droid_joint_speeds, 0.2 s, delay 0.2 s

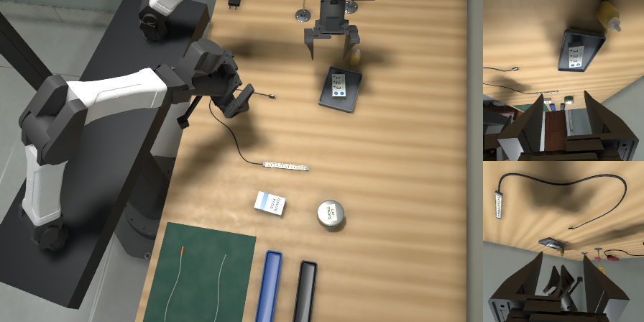R joints 60 33 93 6 100 9, 355 160 127, 52 53 -67, -72 69 0, 75. L joints -13 45 62 69 52 -87, 536 340 132, 19 -58 -79, 96 26 3, 75. Camera 609 -343 1096, -18 33 -93, 94 33 -7

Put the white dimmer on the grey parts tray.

[0.00, 0.00, 0.00, 0.00, 0.00, 0.00, 0.00, -0.01, -0.06, 0.08, 0.00, 0.00, -0.06, 0.00]
